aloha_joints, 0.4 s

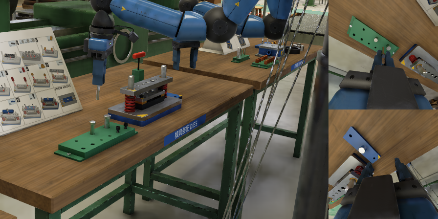R joints 4 -7 111 0 -105 46, 388 -236 130, -1 0 -100, -77 -64 1, 65. L joints 6 23 82 0 -102 -4, 578 269 174, 4 1 -100, 4 -100 -1, 13. Torso joints 830. Base. Camera 203 1577 529, 13 -94 -30, -99 -16 7
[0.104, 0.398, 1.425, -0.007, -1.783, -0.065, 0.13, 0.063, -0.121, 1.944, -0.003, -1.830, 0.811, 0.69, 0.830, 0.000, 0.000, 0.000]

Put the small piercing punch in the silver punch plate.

[-0.107, 0.322, 1.659, -0.005, -1.923, -0.048, 0.00, 0.064, -0.122, 1.944, -0.003, -1.829, 0.810, 0.69, 0.830, 0.000, 0.000, 0.000]
